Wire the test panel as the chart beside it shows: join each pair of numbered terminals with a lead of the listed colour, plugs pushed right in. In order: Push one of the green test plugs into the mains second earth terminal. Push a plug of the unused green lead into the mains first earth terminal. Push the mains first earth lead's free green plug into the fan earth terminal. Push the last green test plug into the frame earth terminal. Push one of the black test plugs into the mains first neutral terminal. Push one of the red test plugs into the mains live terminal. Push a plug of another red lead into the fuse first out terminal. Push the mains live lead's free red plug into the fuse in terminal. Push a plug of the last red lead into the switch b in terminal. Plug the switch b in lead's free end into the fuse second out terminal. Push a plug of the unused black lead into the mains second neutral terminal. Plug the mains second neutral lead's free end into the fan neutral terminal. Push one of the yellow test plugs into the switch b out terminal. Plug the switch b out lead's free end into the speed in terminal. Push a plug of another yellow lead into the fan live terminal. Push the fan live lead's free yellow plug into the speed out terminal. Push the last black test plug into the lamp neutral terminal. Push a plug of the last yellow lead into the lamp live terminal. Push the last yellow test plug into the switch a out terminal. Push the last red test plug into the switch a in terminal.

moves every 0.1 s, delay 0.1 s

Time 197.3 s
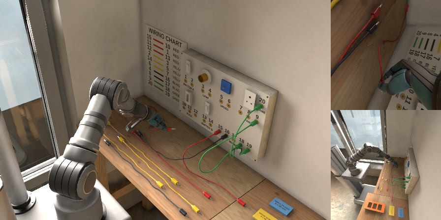C535 R502730550575564483503522597002t513530604i513550604m506538553e459640475

R512476492505474507500t501509497i501490497
R511479489506475507500t502511496i502488496
R510481489507475507500t501509497i502490497
R511481492508475507500t501511496i502488496
R515482497510477506500t501513495i502486494
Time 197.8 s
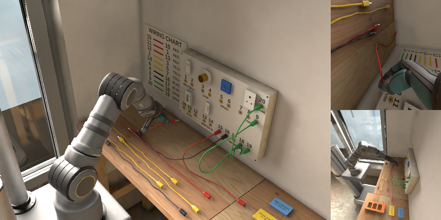C535 R506721548567571518460514591001t513530604i514550605m506538553e471630459

R520486503510480504500t501515494i502484493
R525492510508485503500t502517493i503483492
R527499515505490502500
R522502515i503484493
R515503511
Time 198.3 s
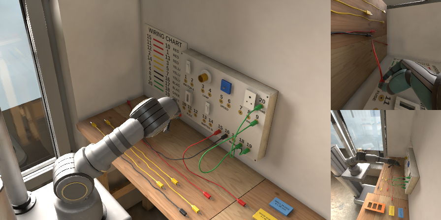C535 R514716551554571545435501576000t513530604i513549604m506538553e492642444

R508501506t502514495i503486495
Rt501508497i501492497
Rt501506498i501494498
hold
Ri501493498
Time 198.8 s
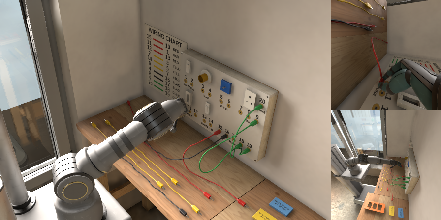C535 R518716554553571546434500575001t513530604i513550605m506538553e493646446

hold
R501501500
R503501501
R504501502
R504499502
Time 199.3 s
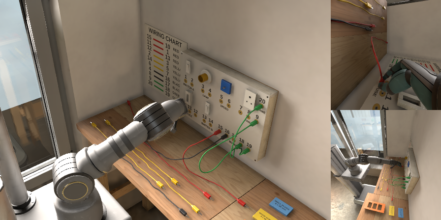C535 R519717554553571546434500575001t513530604i513550605m506538553e493646446

R504499502
R504499502
R503500502
R503499502
hold
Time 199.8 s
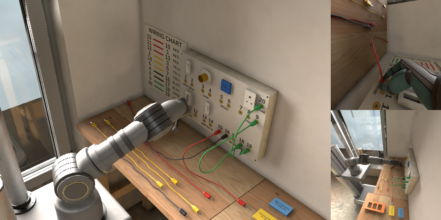C535 R520717555553571546434500575001t513530604i514550605m506538553e493647448

Rt500507498i501492497
Rt500509497i502490496
Rt500511496i502488495
Rt500513495i502487495
Rt501518493i502482493
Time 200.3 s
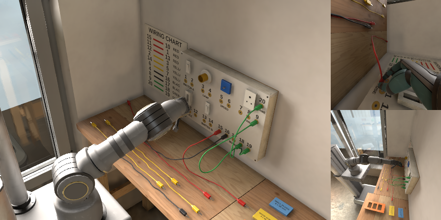C535 R520717555553571546434500575001t513530604i514549604m506538553e493647448

R502500501500501500500t502524489i504476488
R503500503t503525488
R505499504500502500500i505475487
R507499505499502501500t502525488
R509499505
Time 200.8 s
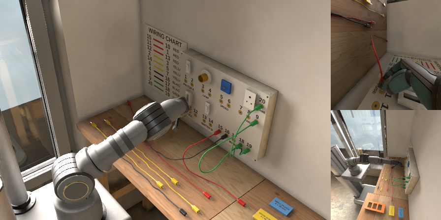C535 R521717556553571546435500576000t514531603i514549604m506538553e493647449

R509500505
R510500505
R512500506
R513500506
R513500506
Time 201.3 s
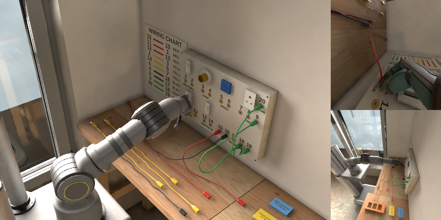C535 R522716557553573544435500576000t515531603i514549604m506538553e492648451

R510501505
hold
hold
hold
R503501501t500520491i503481491
R499501499500500500500t500507498i501493498
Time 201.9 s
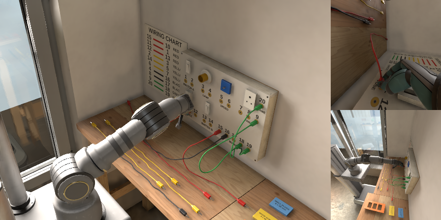C535 R524716558552573544435500576000t517531604i514549604m506538553e492649452

R498501498t500499500i500501500
R499501499t500499500i500501500
Rt501499500i500502500
R499500499t501498500i500502500
R496495495i500502500
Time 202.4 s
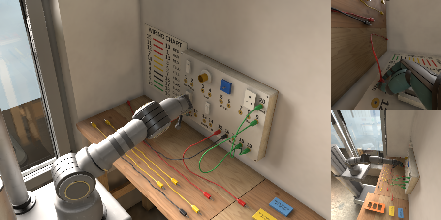C535 R523717558552573544435500576004t516528604i514551605m506538553e492648451

R491489488
R484486478t499498500m500499502
R480486467t497497500i499501500m500500505
R477490455500502500500i499502500m500498506
R476494446500504500500t497498500
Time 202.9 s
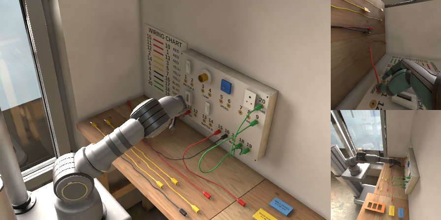C535 R518712551553573544435500576007t516526604i514553605m506537555e491641444

R477499440500510500500m500499503
R481503437500517500500i500501501e489479453
R486508436500523500500m500500502e487482458
R492512436499526499500e487486465
R498515439499528499500m500500502e489490474
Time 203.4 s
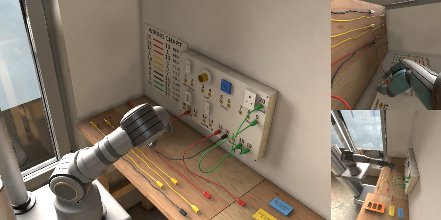C535 R507713520562572531455500589009t513524604i513556606m506535560e488631422

R504517443499529499500m500501501
R509519447500529499500
R513520451500529499500m500501501e503504493
R517521453500529499500e508509497
R521521455499530499500e511512499
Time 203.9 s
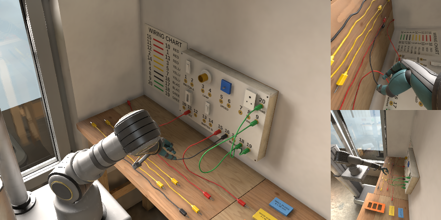C535 R510721494570571500500500600010t513524604i513556606m506536562e485629413

R525521456499530499500e513514500
R528520457500530499500e513516499
R535519458500529499500e513517498
R541517460500529499500e512517496
R550514464499528499500e511516497
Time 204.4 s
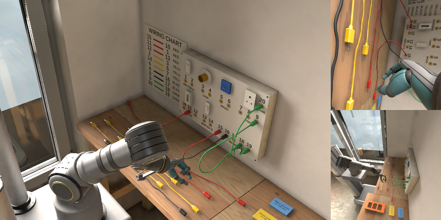C535 R523731472563570467546500589010t513524604i513555606m506537562e491636412

R556510471499526500500e510516499
R562505485500522500500e511516505
R561502500500517499500e513518512
R553500515500510499500e513519518
R541499524e511518520
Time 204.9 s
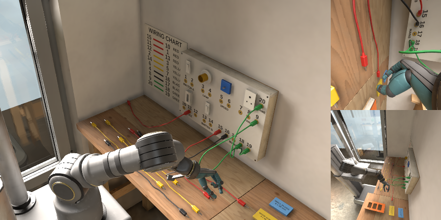C535 R549734462548569446575500567010t513524604i513555606m506537562e496644413

R529500526e509515519
R519500523e506512516
R510501514
hold
hold
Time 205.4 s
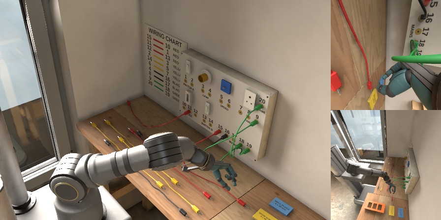C535 R560735471547569445576500565010t513524604i513555606m506537562e500650420

R500499500
hold
R503502498
R507507494500501500500
R512513490
R515518488
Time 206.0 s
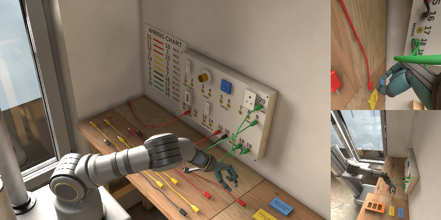C535 R561736470547569445576500565010t513524604i513555606m506537562e500651420

R514521488
R512521489
R509518492e505516497
R505514495
R503508498
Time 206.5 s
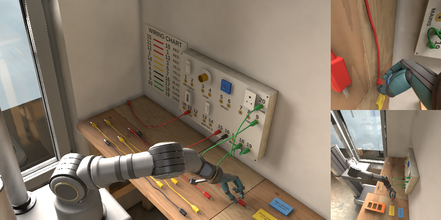C535 R567745465547569445576500565010t513524604i513555606m506537562e502657420

R501504499
hold
Rt500500501
hold
Rt500501501i500497500
Rt500505500i500494500
Rt501506500
Rt501507500i501493500
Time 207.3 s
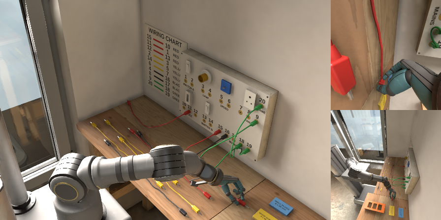C535 R567746465547569445576500565008t512524605i513554606m506537562e503659419

Rt500506499i501491499
Rt500506500i501491499
Rt501505498i502491497
Rt502512496i503484494m500500498
Rt503520492i504478490m500500497
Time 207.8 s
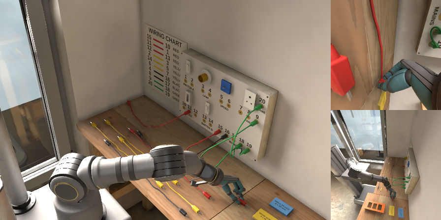C535 R567746465547569445576499565001t512530605i513551607m506537562e503659419

Rt503521491i505476489
R499501499m500500497
R497495498m500500497
R493487496
R485478493t502518493i504480492m500500497
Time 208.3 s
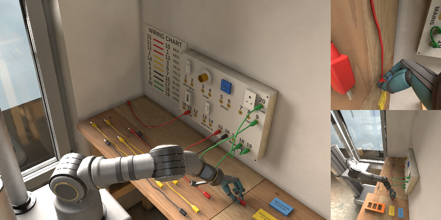C535 R567746465547569445576500565000t513531604i513549606m506537559e503659419

R476476489t501512496i502486495
R465478485t501510497i502488496m500500497e487472483
R455481483t501512496i502485495e486473482
R447486487t502515495i503483494m500500498e487477487
R442490495t502517494i503482493m500501498e490481496
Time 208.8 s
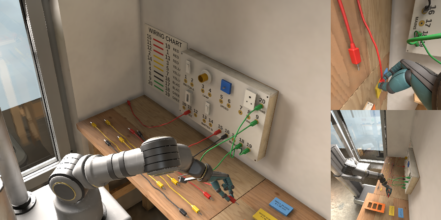C535 R557737460547569446576500565000t513530605i513549606m506537555e497647413

R443493511t502519493i504480492e496490509
R446492525t502521491i504478490e501496520
R453488537t503522491i505477490e503500529
R459482543500499501500e501499531
R465474544500493501500t503518493i504480492e496493524
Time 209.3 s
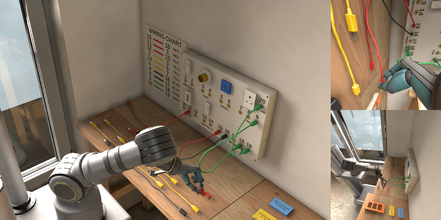C535 R531732464547569446576499565000t512530605i513549606m506538553e496642417

R470467542500485500500t502512496i503486495e490485513
R475463537500479500500t501511497i502488496e485478499
R480461533500475500500t501512496i502487495e482475488
R485462528500474501500t502514495i502485494e480476479
R488464524500473501500t502517494i503483494e480480474
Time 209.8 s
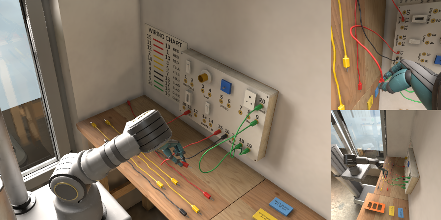C535 R515717485558570458558500581001t512530605i513549606m506538552e491635422

R490467522500473500500t502519493i503481493e482485471
R491468521500473500500t503520492i504479491e485490471
R492471521500473500500t503522490i502477489e488495472
R493473522500474501500t506521491e492499475
R493476524501474501500t508521491
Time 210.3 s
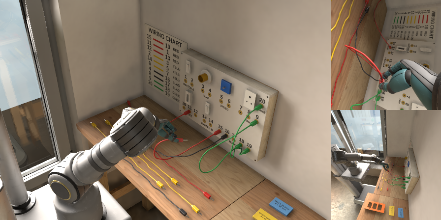C535 R510701497570570487518501598000t509531604i515548606m506538552e483628409

R493479526501473501500i504479490
R493483528500473500500e489491499
R493486530500473500500e479479513
R492490533500473501500e472471528
R491495537501473501500e469471542
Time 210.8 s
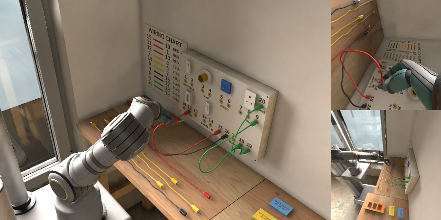C535 R507692509570570514479501598000t512530605i513548606m506538552e478625407

R491500543501473501500e482483549
R491507547501474501500e503500547
R491517550500480501500e525517542
R493527551500487500500e534528542
R495536550500493500500
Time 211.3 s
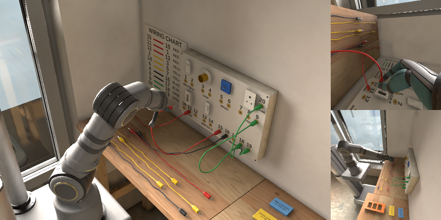C535 R503692530557571542441500581000t514530605i513549606m506538552e474619427

R498541547
R507542540
R515538533
R521529526
R522519521
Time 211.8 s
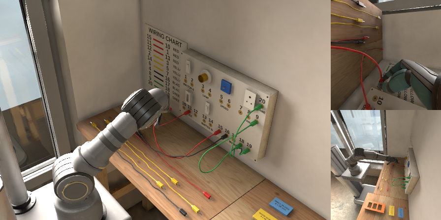C535 R504711553553571547433500575000t514530605i513549606m506538552e487636446

R520511516
R516506512
R510502506t502516494i503484494
R504500502t501511497i502489497
hold
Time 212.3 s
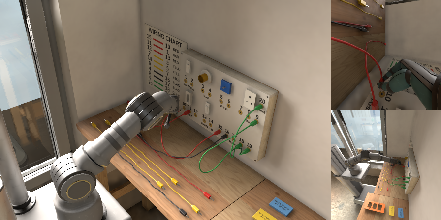C535 R512716561553571547434500575001t514530605i513549606m506538552e487643454

Ri501488496
hold
R501499500
R502499501
R503499502
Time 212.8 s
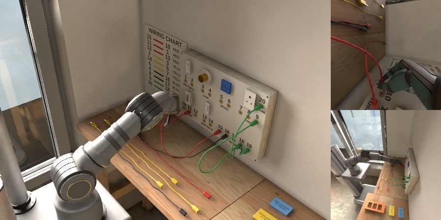C535 R512716561553571547434500575001t513529605i513549606m506538552e487643454

R504499503
R505499503
R505499502
R504499502
R503500502
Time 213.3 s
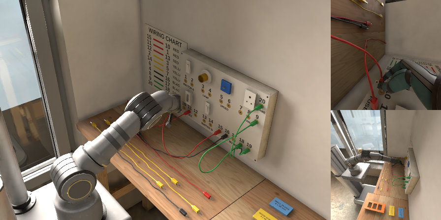C535 R514716562553571547434500575001t513529605i513549606m506538552e486644456

R503500502
hold
hold
Rt500514495i502487495
Rt501516494i503485494
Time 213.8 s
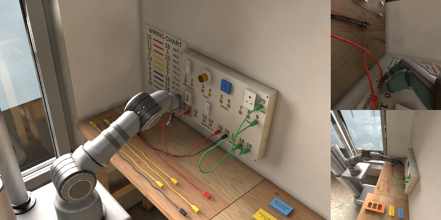C535 R515716563553571547434500575001t514529605i513549606m506538552e486645457

Rt501518493i503483493
Rt502522490i504478490
R502500501500501500500t501519492i503480492
R503500502501502499500t501517493i503482493
R505500503t500516494
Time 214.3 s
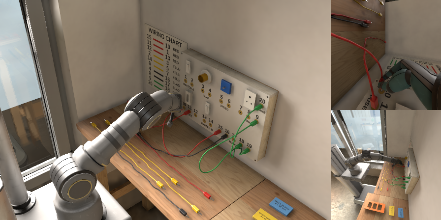C535 R515716563553571547434500575000t514531605i514549606m506538552e486645457

R507500504501502499500t501519493i503479491
R509500505t501522491i504476490
R508500505t502525489i505474488
R510499505t502527487i506472486
R512500506t502530484i505470483
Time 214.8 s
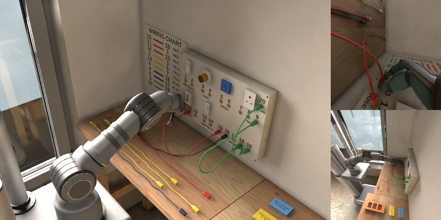C535 R516716564555570546436500577000t514530605i514549606m506538552e486646458

R512500506
R510500504t502529485
R510500504t500530485
Rt501530485i505470483
hold
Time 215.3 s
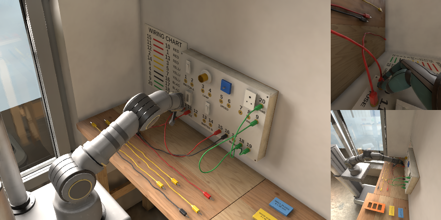C535 R518716565554570546435500576000t516530605i514548606m506538552e485647460

hold
R505501501500500500500t500516494i502484493
R501502499t499500500i500499500
R500502499t500499500i500501500
R500502499t500498500i500501500
Rt500499500i500501500
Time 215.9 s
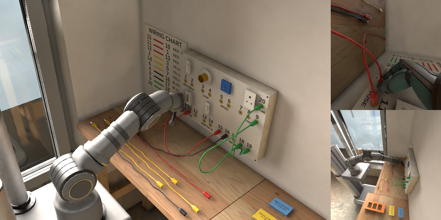C535 R518716565554570546435500576003t516528605i514550606m506538552e486647459

R500500499t500498500i500502500
R496494495t499494500i499507499m500499504
R492488489t498495500m500498506
R485482479t498497500i499504499m500498506
R480481470500501500500t498500500i499500500m499500505
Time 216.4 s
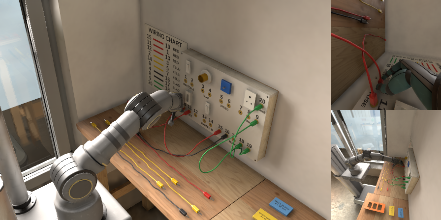C535 R516715564554570546435500576010t515523605i513555606m506537556e486645457

R476483459500507500500m499501504
R475486450500515500500
R477490448500522500500m500500502e506484452
R482494450500526500500e502489463
R488498455499528500500e498490477
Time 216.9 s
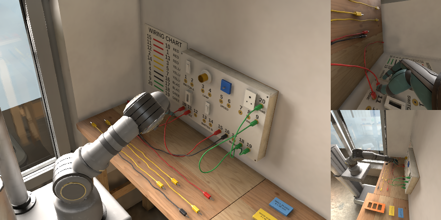C535 R506708545561570537449500586010t513523605i513556606m505537561e488634438

R492501458499529500500
R496504461500530500500
R500507463500530500500
R504509465500530500500e495498507
R507511467500530500500e498502510
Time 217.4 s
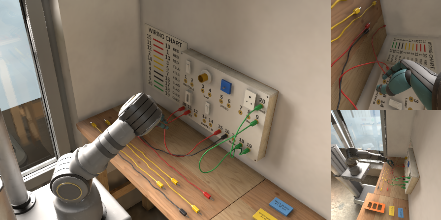C535 R502708526571570509487500599010t513523605i513555606m505536562e485629432

R510513468500530500500e501505513
R513514469500530500500e503507515
R516517469499530500500e506511515
R519519469499530500500e509514514
R523522468499530500500e511517512
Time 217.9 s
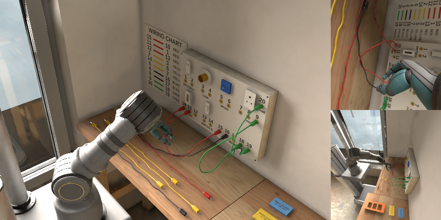C535 R506714509567570475535500594010t513523605i513555606m505536562e486631437

R527524467500529500500e512519509
R532528465500525500500e514521503
R536530464500521499500e515520497
R536528466500513499500
R533523470
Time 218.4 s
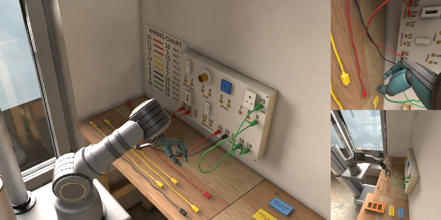C535 R519727491548570447575500567010t513523605i513555606m505536562e492640439

R526516477
R519510483
R511505491
hold
hold
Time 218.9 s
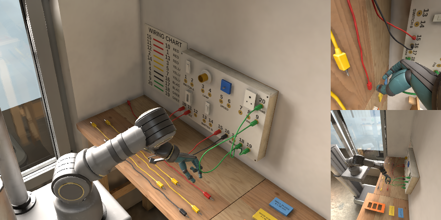C535 R530734480545569444578500563010t513523605i513555606m505536562e495643435

hold
R505504496
R510510491e505507493
R515516486
R517519485500499501500
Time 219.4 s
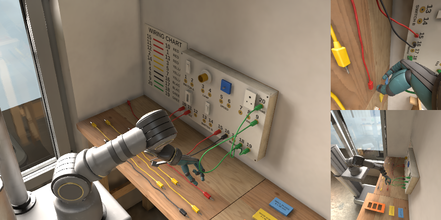C535 R532737478546569444578500563010t513523605i513555606m505536562e496644434

R515521487
R512520490
R507517493
R505512496
R502507498
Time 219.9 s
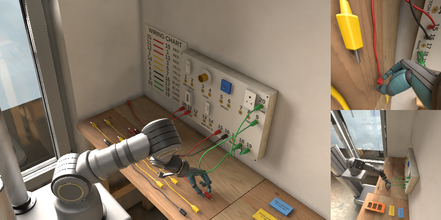C535 R538746473545570445577500564010t513523605i513555606m505536562e498649432

hold
hold
Rt501504500i501496500
Rt501506500i501494500
Rt501507500i501493500
Rt501507499i501492499
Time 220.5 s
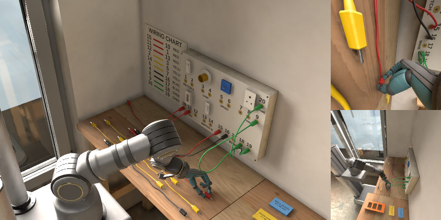C535 R538746473546570445577500564008t512525605i512555606m505536562e499650432

Rt500507499i501490499
R500502498i501490499
Rt501504498i502491497
Rt502512495i503484493m500500498
Rt503519492i505477489m500500497
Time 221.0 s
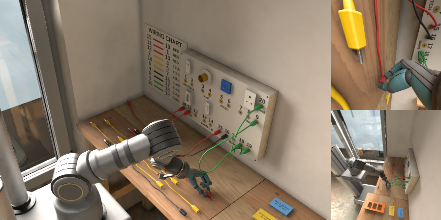C535 R538746473546570445577499564001t512531605i513551607m505536562e499650432

Rt502520492i504477490
R499501499t502519492m500500497
R498495500m500500497
R495487502i504477490e497492497
R488480508m500500497e495488499
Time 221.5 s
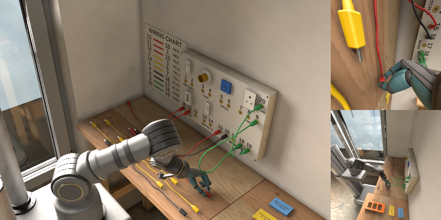C535 R538745473546570445577500564000t512532604i515550606m505536557e499649432

R480477514t503513495i502483493e493487505
R471477523500499500500t502508497i502489496m500500498e492489513
R466478529500497500500m500500498e491490516
R464478532500489500500e490488513
R466478530500481500500t502510497m500501498e488483505
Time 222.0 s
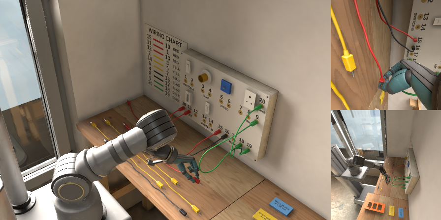C535 R527735483547570446575500566000t512530604i514550606m505537554e496644435

R472478525500476500500e487479496
R478479521500474500500e487478490
R483480518500474501500i501490497e487478485
R486481517500473501500e486479482
R490483515500473501500t502512496i502489496e486481480
